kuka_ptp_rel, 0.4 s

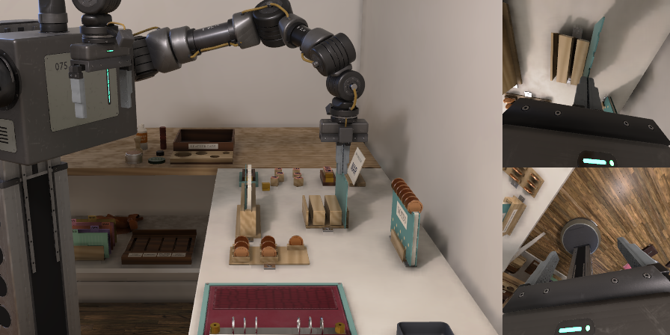R joints 135 28 -90 131 -77 44 -162, 353 -160 342, 0 0 -100, 0 -100 0, 110. L joints 110 28 -128 69 -69 26 -108, 632 347 132, 0 0 -100, 85 52 0, 1. Torso joints 689. Camera 1223 -1036 570, -50 82 -28, 85 52 0

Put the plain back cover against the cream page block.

R: PTP_REL {A1 -0.01, A2 -0.10, A3 -0.05, A4 -0.16, A5 -0.04, A6 0.00, A7 -0.10}
L: PTP_REL {A1 6.81, A2 -0.52, A3 0.66, A4 1.30, A5 -5.75, A6 4.00, A7 -0.95}
L: GRIP(0.0)
